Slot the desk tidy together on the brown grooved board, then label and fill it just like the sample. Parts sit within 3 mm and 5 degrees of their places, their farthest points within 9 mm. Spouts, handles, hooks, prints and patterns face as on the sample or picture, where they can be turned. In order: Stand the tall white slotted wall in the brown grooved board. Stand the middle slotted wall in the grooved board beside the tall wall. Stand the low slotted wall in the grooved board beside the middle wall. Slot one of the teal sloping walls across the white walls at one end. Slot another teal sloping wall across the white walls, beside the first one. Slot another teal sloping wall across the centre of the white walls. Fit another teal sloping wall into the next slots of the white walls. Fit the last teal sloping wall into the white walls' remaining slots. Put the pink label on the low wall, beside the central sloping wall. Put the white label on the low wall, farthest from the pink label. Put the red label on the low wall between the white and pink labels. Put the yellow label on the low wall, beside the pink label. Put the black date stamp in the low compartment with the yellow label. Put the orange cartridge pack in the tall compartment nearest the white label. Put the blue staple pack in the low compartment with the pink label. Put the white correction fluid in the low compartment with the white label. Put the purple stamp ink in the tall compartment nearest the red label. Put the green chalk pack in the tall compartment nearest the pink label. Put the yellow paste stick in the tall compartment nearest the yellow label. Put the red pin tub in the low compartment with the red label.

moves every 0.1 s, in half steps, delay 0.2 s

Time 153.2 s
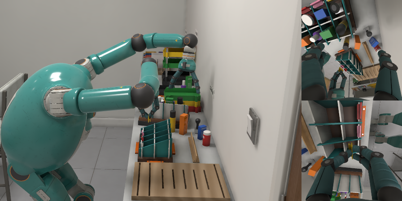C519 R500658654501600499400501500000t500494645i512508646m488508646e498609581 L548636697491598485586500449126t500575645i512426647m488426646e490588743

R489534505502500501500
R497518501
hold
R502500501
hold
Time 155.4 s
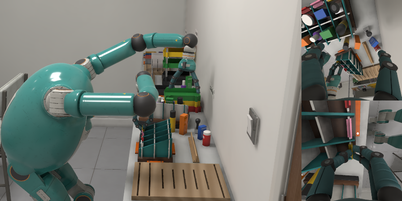C519 R497671656499600500400499500000t500494645i512508646m488508646e499617582 L548636697491598485586500449126t500575645i512426647m488426646e490588743

hold
hold
hold
hold
Rt500517491i500486494m500484493 L506506494503502499500t500496500i500504500m500504500
Rt500507497i500494498m500494498 L513514492505506496500t500488500i500512500m500512500
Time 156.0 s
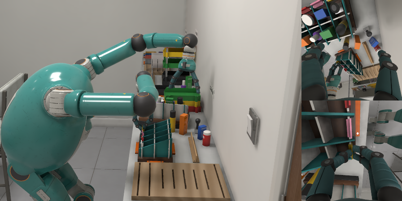C519 R497671656499600500400499500000t500494645i512508646m488508646e499617582 L548636697491598485586500449126t500575645i512426647m488426646e490588743

Rt500499500i500501500m500501500 L518520488508508496500t500488500i500512500m500512500
R500500500t500498500i500502500m500502500 L520520485508510496500t500490500i500511500m500511500
R501490498t500497500i500503500m500503500 L520520485508510496500t500493500i500511500m500511500
R499476494t500501500i500499500m500499500 L520520485508510496500t500494500i500511500m500511500
R493458481500504500500t500497500i500503500m500503500 L520522485508510496500t500494500i500511500m500511500
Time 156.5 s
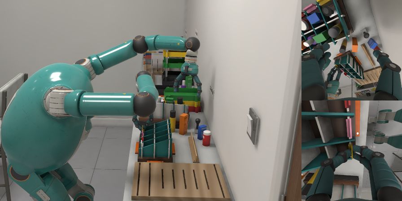C519 R497670656499600500400499500002t500491645i512510646m488510647e499617582 L553640694493599492582501442103t500561646i512442647m488441647e493590736

R487444462500506500500t500487500i500512500m500512500 L520522485509510494500t500494500i500511500m500511500
R481434446500508500500t500478500i500521500m500520500 L520522485509510494500t500493500i500512500m500511500
R476428436500510500500t500473500i500527500m500526500 L520520485507510493500t500492500i500512500m500512500
R476424431500510500500t500472500i500528501m500529500 L520522485506510494500t500491500i500512500m500512500
R475422430499510502500t500471500i500530500m500529500 L519522486506508494500t500491500i500512500m500512500
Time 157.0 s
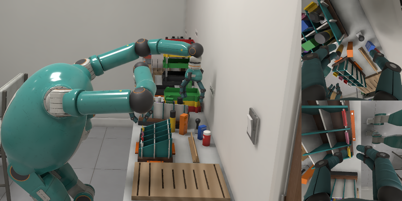C519 R493657647499600501400499506029t500476646i512523646m488522647e497611574 L558646690497600499576502436079t500553646i512457647m488456647e495592730

R475424430499510502500t500474500i500526500m500528500e459454439 L517522485509510494500t500491500i500512500m500512500
R475424430499512502500t500471499i500530499m500529499e453454437 L519522486509510494500t500491500i500507500m500511500
R474430427499512502500t500481500m500517500e449462437 L519524486507510493500t500490500i500506500m500506500
R473438422500510500500m500511499 L516526487507510493500t500489500i500504500m500504500
R470452412498510499500t500495500m500506499 L512526489507510493500t500488500
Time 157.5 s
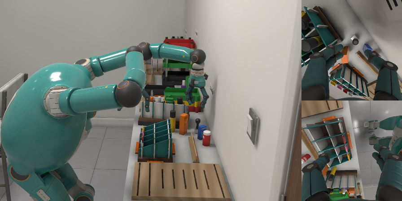C519 R486635626499600501401499517122t500431646i512570647m488568647e483597554 L564653686504600507570502428048t500538646i512472647m488474647e498596721

R467470406497512501500t500495499 L507530493507510493500t500496499i500504499m500504499
R466486403499510502500t500497499 L502530497503508495500t500490497i500509498m500509498
R465494402499510502500m500501500 L501530498502504497500t500496499i500502500m500502500
R464498399498510499500e378502427 L500530500t500490498i500505499m500505499
R464500399498512499500e364498437 L500526500t500500501i500496501m500496501
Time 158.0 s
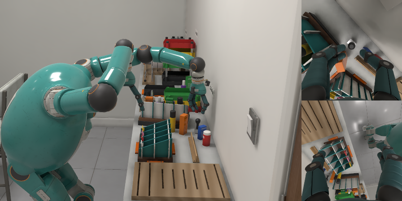C519 R476627600499600501404499527126t500425645i512574646m488574646e460596532 L566660684509599511564503423028t500525644i512480646m488480646e499599720

R464500399497512501500 L500514500
R466498400497510501500
R464500399497510501500e351498485
R463498398498512499500e359504499
R465498397498512499500e375510507 Lt500501500i500499500m500499500
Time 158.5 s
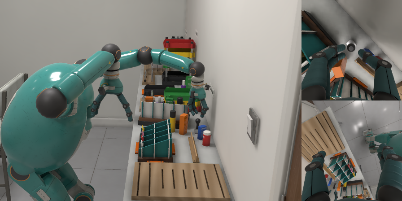C519 R467627573500600500407500537126t500425645i512574646m488574646e420595521 L566664684510599511564503423031t500525645i512477647m488477647e499601720

R465500397498510499500e393514515
R464502399497510501500
R464504403497510501500
R469514417497510501500
R476524431497508501500
